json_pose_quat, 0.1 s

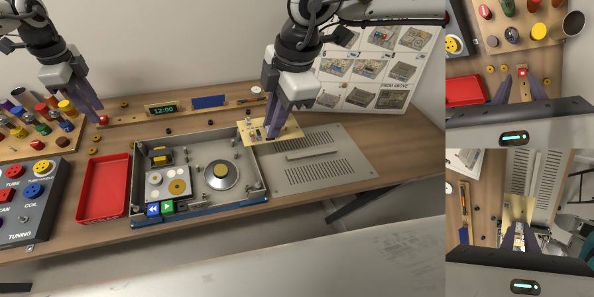R 416 -177 120, 0 0 -100, -100 -3 0, 21. L 608 283 63, -1 0 -100, 100 2 -1, 44. Base. Head -10 55. Camera 141 -12 463, 56 -10 -82, -17 -99 0
{"right": {"position": [0.416, -0.177, 0.120], "rotation": [0.002, -0.717, 0.697, -0.001], "gripper": 0.021}, "left": {"position": [0.608, 0.283, 0.063], "rotation": [0.003, -0.698, -0.716, 0.005], "gripper": 0.044}, "base": [0.000, 0.000, 0.000], "head": [-0.173, 0.961]}

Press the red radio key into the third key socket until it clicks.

{"right": {"gripper": 0.000}, "left": {"position": [0.617, 0.285, 0.054], "rotation": [0.001, -0.698, -0.716, 0.001]}}
